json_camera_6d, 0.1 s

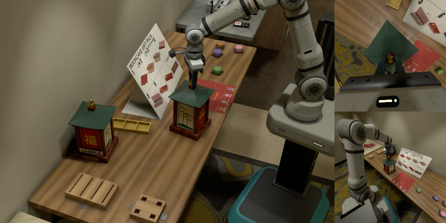R 105 -123 1746, 1 78 63, -26 -60 75, 24. Base. Camera 1242, 1 -78 -62
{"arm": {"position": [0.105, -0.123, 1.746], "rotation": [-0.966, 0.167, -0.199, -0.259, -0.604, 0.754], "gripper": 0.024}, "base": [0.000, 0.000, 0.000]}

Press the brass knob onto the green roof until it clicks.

{"arm": {"position": [0.105, -0.125, 1.744], "rotation": [-0.966, 0.167, -0.199, -0.259, -0.604, 0.753], "gripper": 0.000}, "base": [0.000, 0.000, 0.000]}
